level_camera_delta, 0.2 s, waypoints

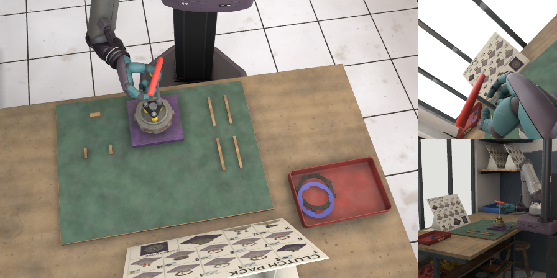R -81 931 584, 97 0 -25, -25 0 -97, 11, tips 17 29 107, 18 66 108, 6 43 74, -10 40 66, -21 39 60. Base. Camera 1949, 4 90 42, 100 -4 0

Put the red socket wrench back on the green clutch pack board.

R500500500500500500493t500505500i500495500m500500500r500500500l500500500 B500500500
